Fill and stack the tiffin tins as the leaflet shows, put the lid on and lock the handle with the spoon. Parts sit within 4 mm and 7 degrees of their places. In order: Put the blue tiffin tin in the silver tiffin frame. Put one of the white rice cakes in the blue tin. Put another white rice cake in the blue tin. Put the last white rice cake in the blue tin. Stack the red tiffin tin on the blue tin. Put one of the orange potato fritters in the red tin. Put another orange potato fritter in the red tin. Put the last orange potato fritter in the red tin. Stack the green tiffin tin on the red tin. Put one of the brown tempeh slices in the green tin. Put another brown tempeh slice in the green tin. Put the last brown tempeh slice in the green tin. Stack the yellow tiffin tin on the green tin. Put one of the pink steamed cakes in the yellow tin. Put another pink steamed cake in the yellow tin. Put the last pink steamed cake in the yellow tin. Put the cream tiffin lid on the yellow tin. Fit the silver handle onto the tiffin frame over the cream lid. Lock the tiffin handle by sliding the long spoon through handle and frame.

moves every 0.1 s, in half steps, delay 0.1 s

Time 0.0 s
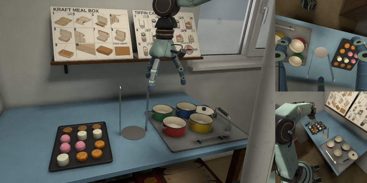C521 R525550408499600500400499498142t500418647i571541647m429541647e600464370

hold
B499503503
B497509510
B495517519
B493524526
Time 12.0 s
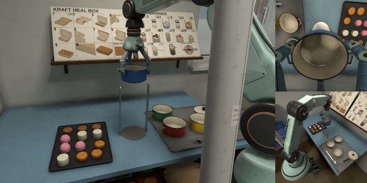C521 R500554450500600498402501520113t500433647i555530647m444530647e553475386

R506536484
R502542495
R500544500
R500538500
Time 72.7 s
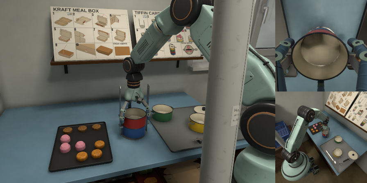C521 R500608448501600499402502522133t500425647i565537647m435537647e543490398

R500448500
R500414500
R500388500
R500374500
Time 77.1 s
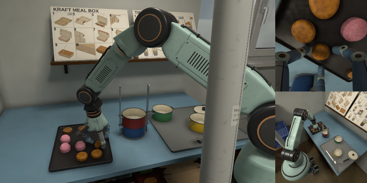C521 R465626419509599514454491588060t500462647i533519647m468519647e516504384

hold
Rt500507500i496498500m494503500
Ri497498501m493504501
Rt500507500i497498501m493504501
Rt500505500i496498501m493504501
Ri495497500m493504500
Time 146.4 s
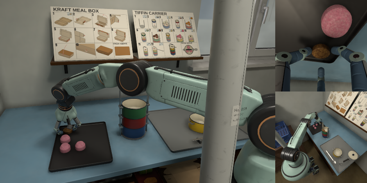C521 R419625445483593533402481501058t500468647i529517648m461523648e503541387

Ri495497499m493504500
Ri495497500m493504500
Rt500502500i495496499m493504500
Rt500503499i495495498m493504499
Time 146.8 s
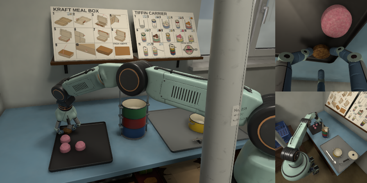C521 R419625445483593533402481501060t500471647i525516648m453527648e503541387

Rt500504499i494494498m493504499
Rt500505498i495493498m494503499
Rt500506498i495493498
Rt500507498i495492498
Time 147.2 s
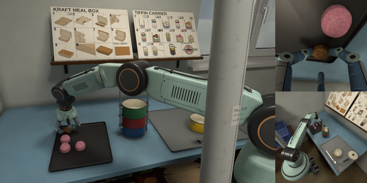C521 R419625445483593533402481501064t500471647i523514647m445532647e503541387

R500498500
R501488497
R503474496
R506456495
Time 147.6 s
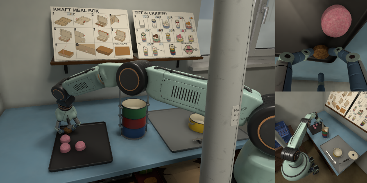C521 R419624445483593533402481501064t500472646i524513647m444532647e504538387

R516442497
R536432505497502499500
R555430518495504498500
R571432528492504497500
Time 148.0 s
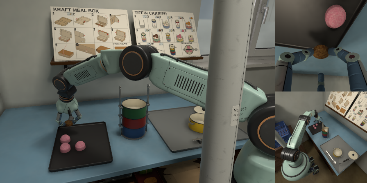C521 R425611445483593533402481502063t500473646i523513647m444532647e509521388

R581432537492504497500
R588432540492506497500
R587436539492506497500
R587436539492506497500
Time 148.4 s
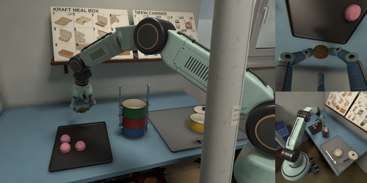C521 R442596453485595528402483506063t500473646i523512647m444532647e521505392

R589432538494506496500
R586434532494506496500
R585434526492506497500
R590432513491506495500
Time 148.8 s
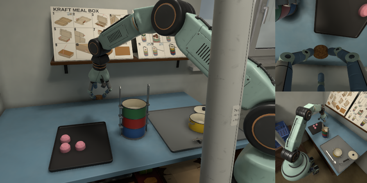C521 R461582461488596524402485511063t500473646i523512647m444532647e533492393

R591434497493506494500
R591434486494506496500
R591432481494506496500
R589434482492506497500
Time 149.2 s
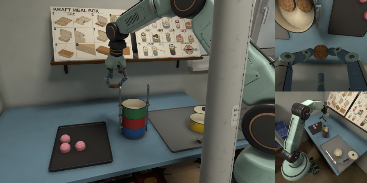C521 R481567461491597520402487516063t500473646i523512647m444532647e547479388

R581440484492504497500
R558456488494504496500
R540470490
R520486495
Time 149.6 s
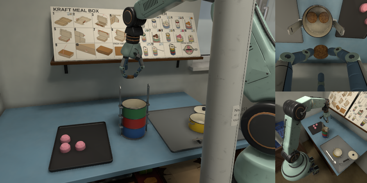C521 R497556457493598516402490520063t500473646i523512647m444532647e555472382

hold
hold
hold
R499522498
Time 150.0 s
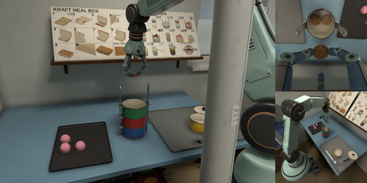C521 R498555457493598516402490520063t500473646i523512647m444532647e556472382

R499546498
R499566498
R499578498
R501582497
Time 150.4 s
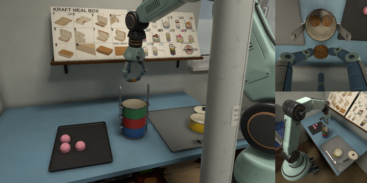C521 R498566457494599516402491520063t500473646i523512647m444532647e554474385

R500582496500502500500
R500578496
R499570498
R500560500
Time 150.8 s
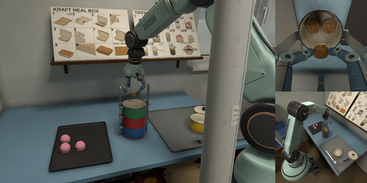C521 R498583456494599516403491521063t500473646i523512647m444532647e550479389

R501550502
R501540502
R501536502
R498528501
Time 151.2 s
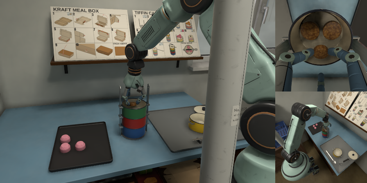C521 R498594457494599516403491521063t500473646i523512647m444532647e547483393

R500520500
R500514500
R501512497
hold
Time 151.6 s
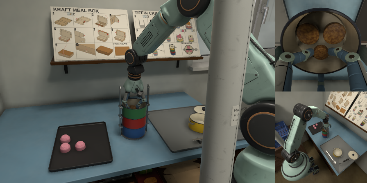C521 R498598457494599516403490521063t500473646i523512647m444532647e547484394

hold
hold
Rt500495500i504502500
Rt500496499i503502499
Rt500496498
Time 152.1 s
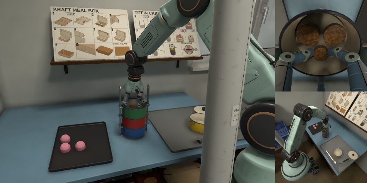C521 R498599456494599516403490521064t500472646i524513647m444532647e547484394

Rt500494499i504502500
Rt500496501i503502500
Ri502502500
hold
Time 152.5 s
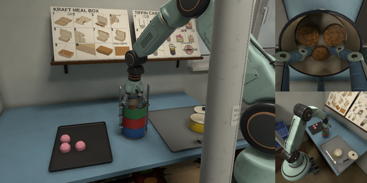C521 R498599456494599516403490521071t500466646i528515647m444532647e547484394

hold
hold
R500482500
R500460500
R500432500
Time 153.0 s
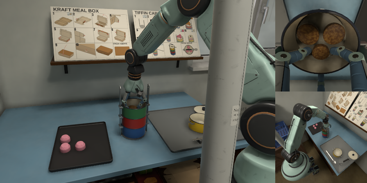C521 R498595456494599516403490521072t500466646i528516647m444532647e548482393

R500410500
R500400500
R500400500
R500398500
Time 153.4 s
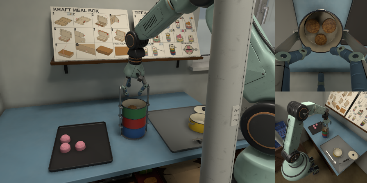C521 R498574456494598516403490520072t500466646i528516647m444532647e553475386

R500406500
R500426500
R500452500
R500476500
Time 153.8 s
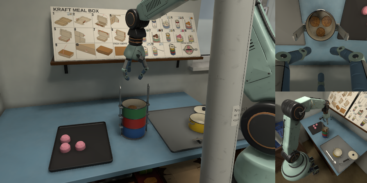C521 R498557456494598516403490520072t500466646i528516647m444532647e556472382

hold
hold
hold
R519500502499498498500t500481500i518511500m510495500
R539500504t500469500i529517500m499501500
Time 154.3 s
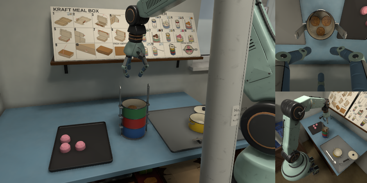C521 R499556456494599516403491520072t500465646i528516647m444532647e556472382

R568498503497496499500t500463500i535521500m489506500
R595500504496494497500m486508500
R612500507496494497500t500487500
R614502508495494498500t500495500
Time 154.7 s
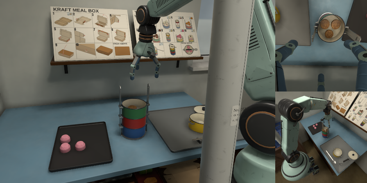C521 R515556457495599514402492517130t500427647i563537647m436537647e565468379

R613514506494494496500
R605530506496494495500
R597550505496492495500
R593568505494492496500
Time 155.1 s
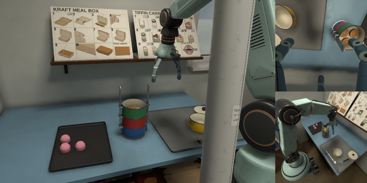C521 R539561459496599511401494512135t500424647i565538647m435537647e571466378

R588576505494494496500
R589578506496494495500
R588578505496494495500
R587576506496494497500
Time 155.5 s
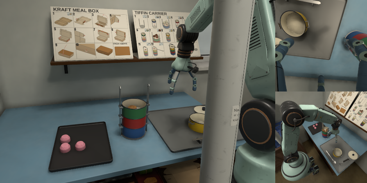C521 R559578461497600506400497507135t500424647i565538647m435538647e575470386

R587574506496494497500
R586574504496492495500
R584574505496492495500
R578568505496494497500
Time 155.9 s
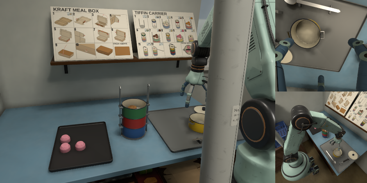C521 R578594462499600502400499501135t500424647i565538647m435538647e580476396

R559552503497496499500
R538532502499498498500
R518516500
hold
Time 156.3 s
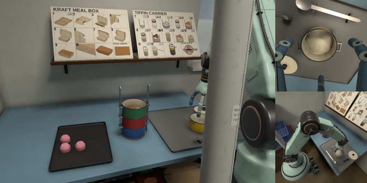C521 R589604463500600500400500499135t500424647i565538647m435538647e584480402

hold
hold
R500512500
R499524503500504500500
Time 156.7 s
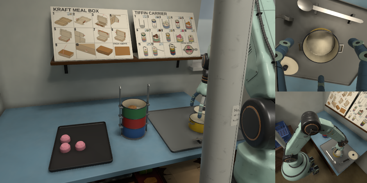C521 R589605463500600501400500499135t500424647i565538647m435538647e584480402

R500536504
R500542504500504500500
R501546502
R500546500500502500500
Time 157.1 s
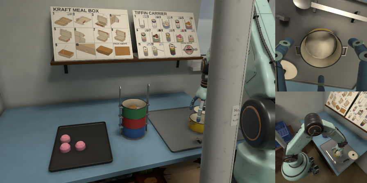C521 R589613464500600500400500502135t500424647i565538647m435538647e584485407

R500540500
R500530500
R500516500
hold
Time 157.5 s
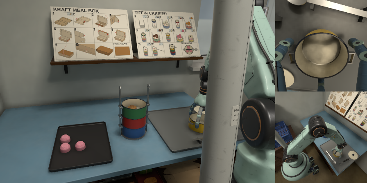C521 R589620464500600500400500502135t500424647i565538647m435538647e584489411

hold
hold
Rt500513500i491494500m510494500
hold
Ri491494500m509495500
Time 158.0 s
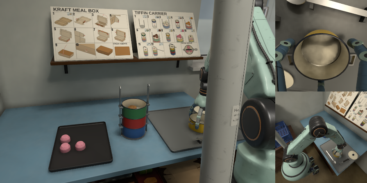C521 R589621464500600500400500502118t500434647i559534647m442533647e584489411

Ri497498500
Rt500497501i496498501m504498501
Rt500504501i487493501m514492501
Rt500512502i478487501m522487501
Rt500515501i476487500m524487500
hold
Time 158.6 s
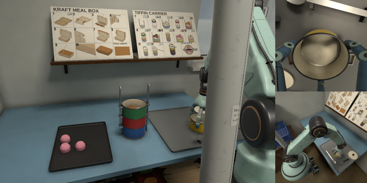C521 R589621464500600500400500502113t500434648i556531647m444531647e584489411

hold
R500484500
R500462500
R494434501
R484412503
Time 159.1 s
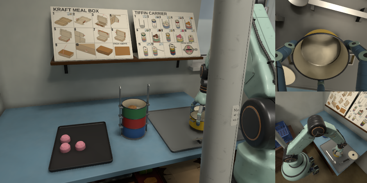C521 R589613464500600500400500502113t500434648i556531647m444531647e584484407

R463406506499502498500
R443408511499504498500
R427416514498506501500
R421418515498506501500
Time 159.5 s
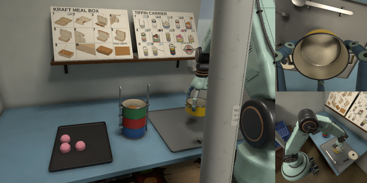C521 R578593465501600500400501505113t500434648i556531647m444531647e579477397

R416418515500504500500
R416418515501504502500
R416420515499506503500
R419422516498506501500
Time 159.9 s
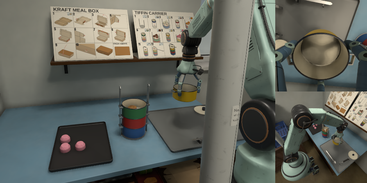C521 R559575468500600500400500509113t500434648i556531647m444531647e573474392

R419422516498506501500
R416420515
R417426512501504502500
R416432509500506500500
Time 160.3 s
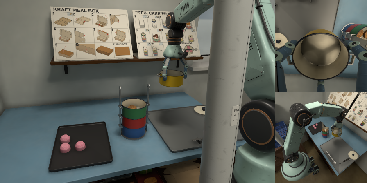C521 R541558471500600500401500513113t500434648i556531647m444531647e568474392

R409448494500506500500
R403470482501506502500
R397486469499504503500
R394494462498504501500
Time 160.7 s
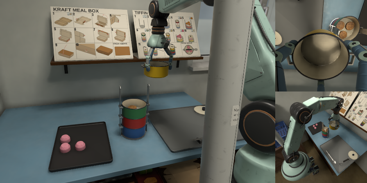C521 R520550467500600499401500517113t500434648i556531647m444531647e560476391

R397498460500506500500
R405500463
R430500473499504503500
R455500484
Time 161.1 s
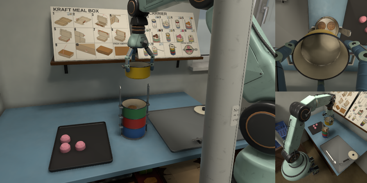C521 R500550459500600499402501521113t500434648i556531647m444531647e552479390

R478500491
hold
hold
hold
